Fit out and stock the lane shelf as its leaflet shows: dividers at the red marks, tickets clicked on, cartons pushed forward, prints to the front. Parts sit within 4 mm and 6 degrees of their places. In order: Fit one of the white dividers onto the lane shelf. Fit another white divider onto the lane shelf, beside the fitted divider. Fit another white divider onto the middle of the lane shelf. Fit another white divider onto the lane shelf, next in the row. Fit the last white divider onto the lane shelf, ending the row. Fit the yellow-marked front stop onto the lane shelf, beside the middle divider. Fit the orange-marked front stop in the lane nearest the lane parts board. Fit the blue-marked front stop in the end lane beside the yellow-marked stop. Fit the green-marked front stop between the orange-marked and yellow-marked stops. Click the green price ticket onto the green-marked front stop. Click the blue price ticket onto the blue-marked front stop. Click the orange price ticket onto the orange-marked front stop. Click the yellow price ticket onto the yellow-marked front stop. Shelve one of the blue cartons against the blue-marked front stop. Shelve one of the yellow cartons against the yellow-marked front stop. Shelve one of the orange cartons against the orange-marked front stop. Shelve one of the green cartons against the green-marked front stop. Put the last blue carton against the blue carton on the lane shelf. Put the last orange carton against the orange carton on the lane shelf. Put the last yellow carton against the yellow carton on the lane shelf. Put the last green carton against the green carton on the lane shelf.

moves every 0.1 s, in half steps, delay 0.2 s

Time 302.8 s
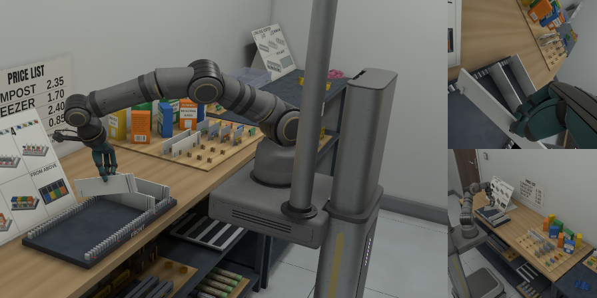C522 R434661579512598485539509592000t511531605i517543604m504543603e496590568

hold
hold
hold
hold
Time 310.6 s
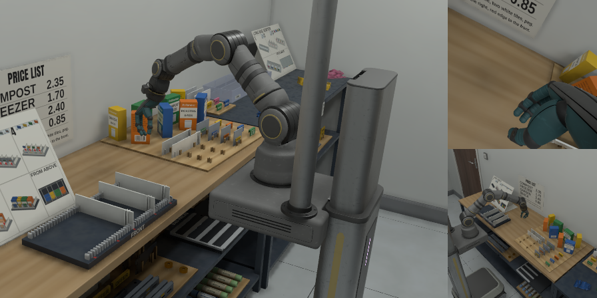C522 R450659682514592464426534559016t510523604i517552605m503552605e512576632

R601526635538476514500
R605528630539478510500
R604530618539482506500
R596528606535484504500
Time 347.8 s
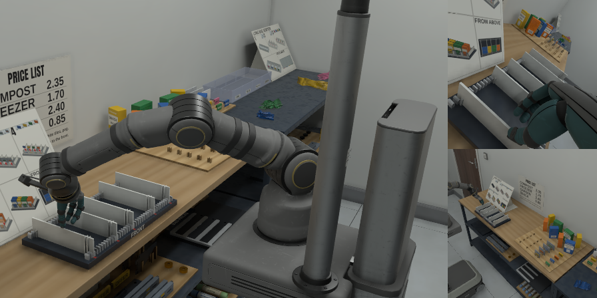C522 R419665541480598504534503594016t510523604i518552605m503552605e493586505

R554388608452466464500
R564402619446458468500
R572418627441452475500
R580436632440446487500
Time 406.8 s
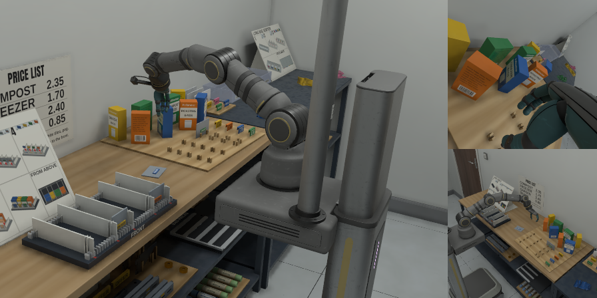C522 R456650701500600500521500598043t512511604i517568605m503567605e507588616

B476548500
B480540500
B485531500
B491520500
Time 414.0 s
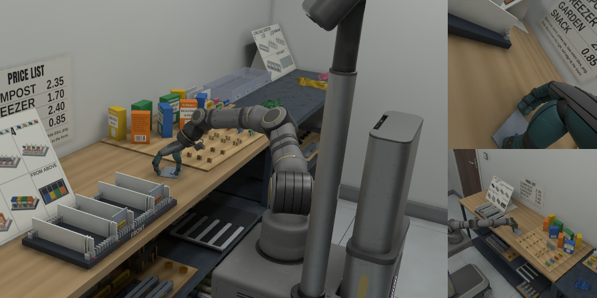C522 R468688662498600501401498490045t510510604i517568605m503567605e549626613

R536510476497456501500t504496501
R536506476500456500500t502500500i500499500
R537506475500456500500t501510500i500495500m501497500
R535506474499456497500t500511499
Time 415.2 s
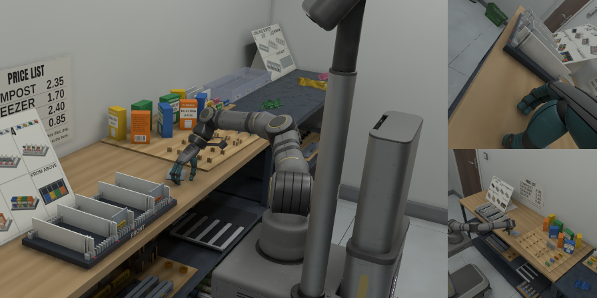C522 R483689651498600499430498428043t511511605i517567605m504567605e552631615

R520502485498456499500
R519502486498458499500
R514502488498468499500t502500500
Rt502501501
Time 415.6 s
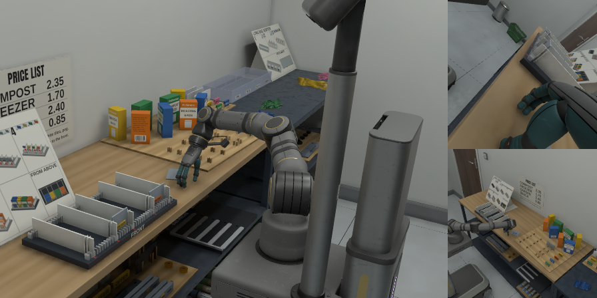C522 R486689648498600498449498414047t512507604i518568605m504567605e549633615

Rt502502501
Rt503503501
Rt503504500
Rt503505500
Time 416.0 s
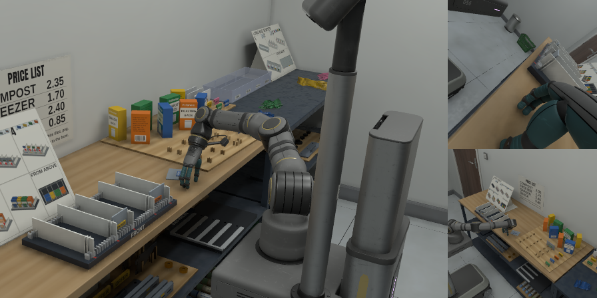C522 R487689648499600498456498410047t512507605i518568605m504567605e548633615

hold
R500502500t502502500i500503500m500503500
R500492500t502502499
R500480500i500502500
R500470500
R500468500500504500500t499499500
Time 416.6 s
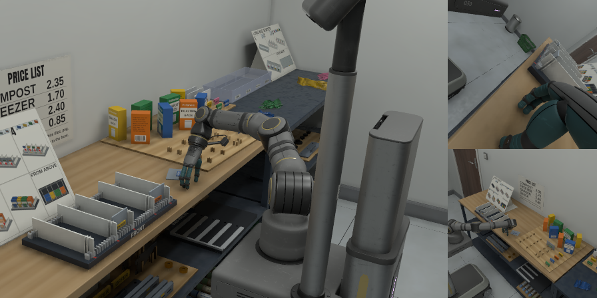C522 R487688648499600498456497410047t514510604i518570605m504570605e547633615

R496476505500522500500
R493486510500542500500
R489492515500558500500t499499500e550482495
R489496519500568500500
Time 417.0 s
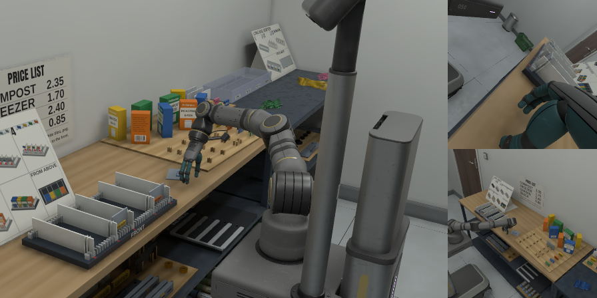C522 R487684648499600498448498414048t514509604i518570605m504570605e549630615

R486496522502572501500
R485498524502572501500
R482498527500572500500
R481498529499572502500
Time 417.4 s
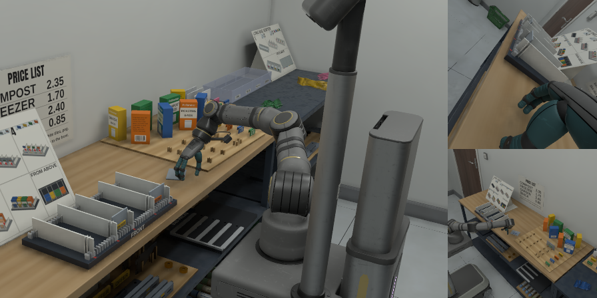C522 R485683651499600499421498439049t513509604i518570605m504570605e557627614

R480498531499572502500
R480498531502572501500
R480498531502572501500
R480498531502572501500
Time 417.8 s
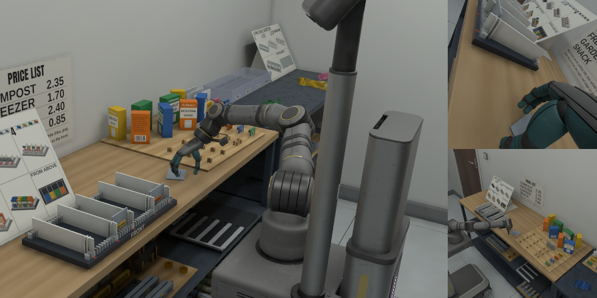C522 R482683656498600499404498473049t513509604i518570605m504570605e561622612

R480498531500572500500
R481498529500572500500
R481498529500572500500
R482498527502572501500
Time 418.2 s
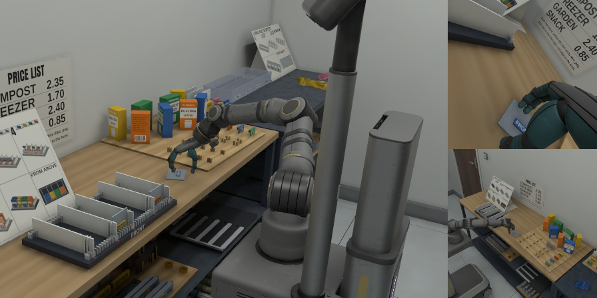C522 R479683661498600500401499512049t513509604i518570605m504570605e560614608

R483498525502572501500
R484498522502572501500
R488498519500572500500
R489498515500572500500
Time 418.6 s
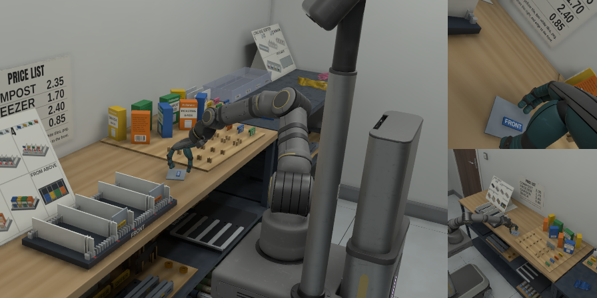C522 R476683665499600500413499549049t513509604i518570605m504570605e552606603

R493496512503572499500
R497496507503572499500
R498494504503572499500
R499492502502572501500e413488439
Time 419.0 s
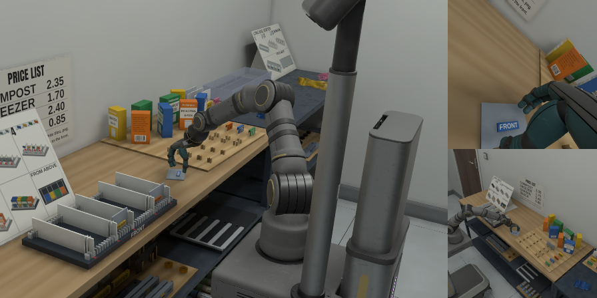C522 R475684667499600500437499578049t513509604i518570605m504570605e538600595

R499494502502572501500
R499496502501572498500
R499496502501572498500
R498496499501570498500
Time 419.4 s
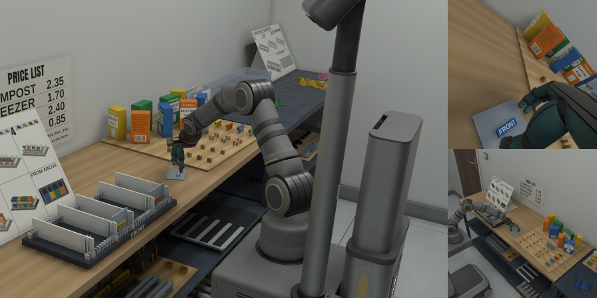C522 R475683667499600501471499596049t513509604i518570605m504570605e525598586

R498496499503552499500
hold
hold
hold
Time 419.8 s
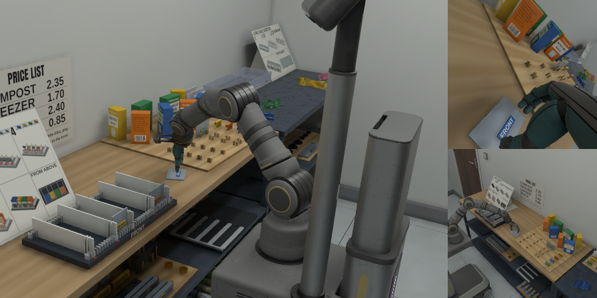C522 R475683667499600501501499600049t513509604i518570605m504570605e517601582

hold
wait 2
R502500501
R502510501
R502526501499500497500
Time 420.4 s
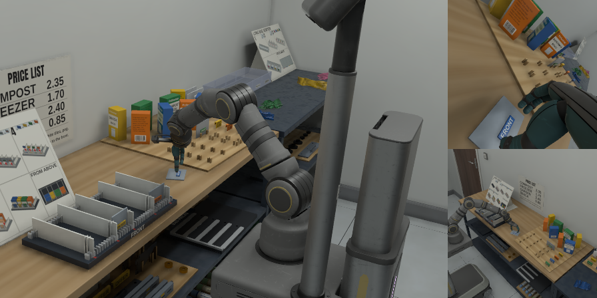C522 R475683667500600502503498600049t513509604i518570605m504570605e516601581

R502534501
R502532501
R502522501
hold
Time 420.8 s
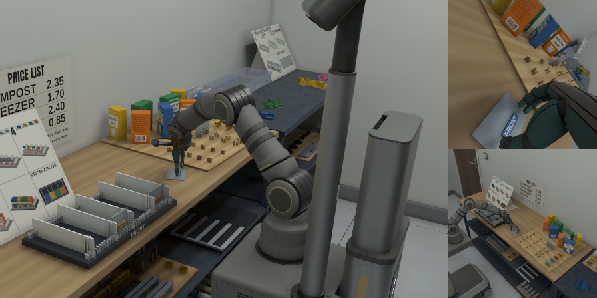C522 R475687667501600501503499600049t513509604i518570605m504570605e515603582

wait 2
Rt500503500i500497500m500497500
Rt500506500i500495500m500495500
hold
Ri500495500m500495500
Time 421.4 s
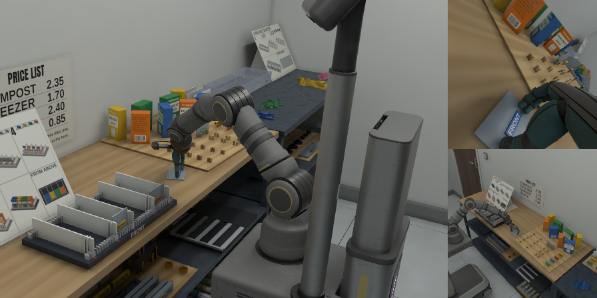C522 R475688667501600501503499600047t513509604i518569605m504569605e515603583

Rt500505500i500495500m500495500
Ri500495500m500495500
Rt500505500i500499500m500495500
Rm499500500
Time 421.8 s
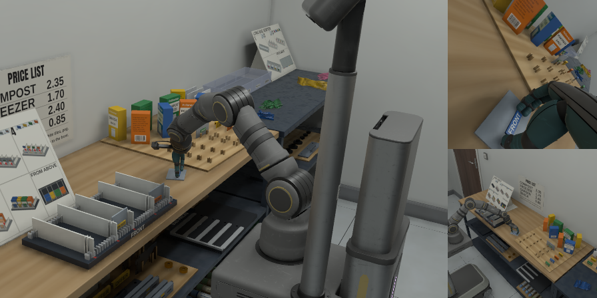C522 R475688667501600501503499600038t513513604i518563606m504563605e515603583

R500504500t500504500
Rt500505500
hold
Rt500505500
Rt500502500i500498500m501499500
Rt500505499i500495499m501497499
Rt500507499i500494499
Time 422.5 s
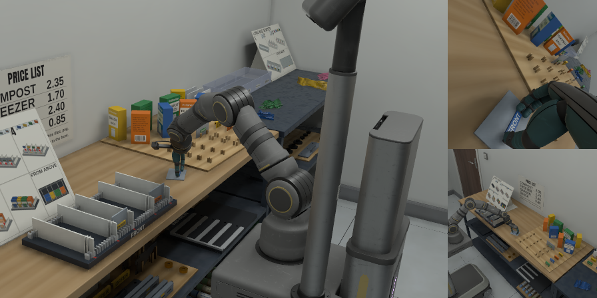C522 R475688667501600501503499600032t513517604i518562605m504562605e515603583

Rm500497499
hold
Rt500506499m500497500
Ri500498500
hold
hold
R500504500
R500500500
R500498500
R500496500
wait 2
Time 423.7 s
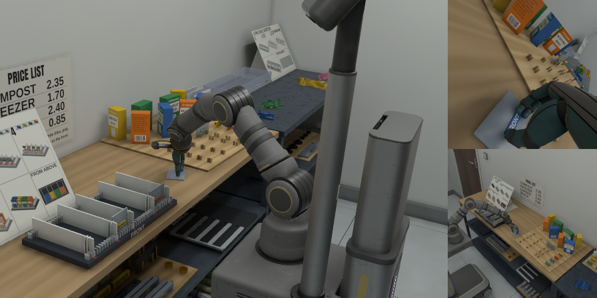C522 R476687667501600501503499600027t512520604i518558605m504560605e515603582

hold
hold
R500492500
R500488500
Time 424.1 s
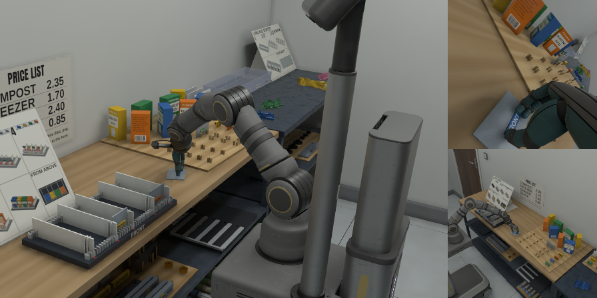C522 R475687667501600501503499600027t512520604i518558605m504560605e515603582

R500488500
hold
hold
hold
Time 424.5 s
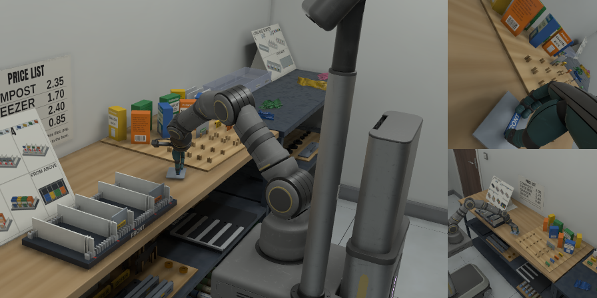C522 R475686667501600501503499600027t512520604i518558605m504560605e515603582

hold
R500498500500486500500
R500498500500474500500
R500498500499462502500
R500500500499456502500
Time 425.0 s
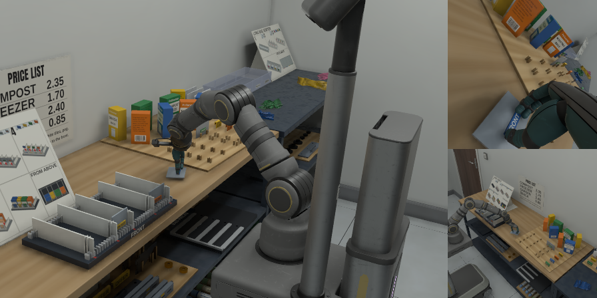C522 R475685667501600501498499600026t513520604i518558605m504560605e517602582

R500500500499454502500
R502500501500454500500
R499498502500454500500
R500500500499454502500
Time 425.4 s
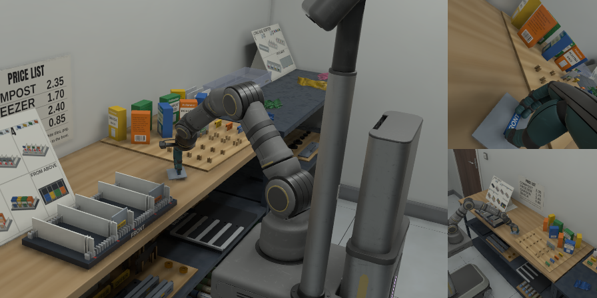C522 R475686667500600501474499597026t513520604i518557605m504561606e523600586

R500500500497454501500
R500498500499454502500
R499498502499454502500
R499498502499454502500
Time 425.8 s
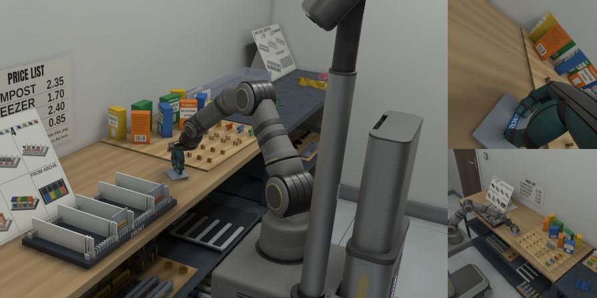C522 R475686667500600500451500587026t513521604i518557605m504561606e531599591

R502498501499454502500
R503498499499454502500
R506498496499456502500
R508496492499456502500
